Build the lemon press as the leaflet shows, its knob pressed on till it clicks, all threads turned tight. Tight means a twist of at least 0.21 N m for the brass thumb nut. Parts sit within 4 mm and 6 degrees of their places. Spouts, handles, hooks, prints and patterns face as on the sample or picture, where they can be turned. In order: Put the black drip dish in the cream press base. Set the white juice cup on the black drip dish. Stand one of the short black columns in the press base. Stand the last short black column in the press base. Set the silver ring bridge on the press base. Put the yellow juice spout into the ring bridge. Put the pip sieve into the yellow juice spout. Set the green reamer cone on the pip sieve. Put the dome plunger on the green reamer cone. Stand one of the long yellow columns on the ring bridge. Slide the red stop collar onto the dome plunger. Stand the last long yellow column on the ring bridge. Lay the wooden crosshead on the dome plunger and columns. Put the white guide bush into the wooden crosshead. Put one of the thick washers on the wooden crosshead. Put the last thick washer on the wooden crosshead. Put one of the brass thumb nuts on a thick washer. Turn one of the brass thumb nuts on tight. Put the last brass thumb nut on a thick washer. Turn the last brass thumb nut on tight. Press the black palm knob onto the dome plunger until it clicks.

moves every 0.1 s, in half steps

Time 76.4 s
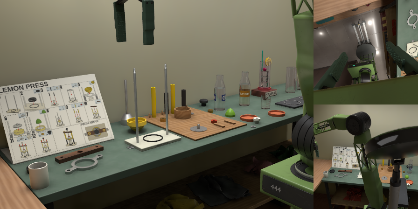C515 R485521466500600500442500581104e591431505

hold
R494504496
R485512487500502502500
R468526470498504502500
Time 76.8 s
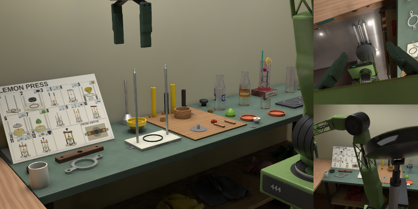C515 R483523464499600500443500582104e589431505

R451540453498504504484
R436552442496504504500
R430556435496506506500
R428556437496508506500
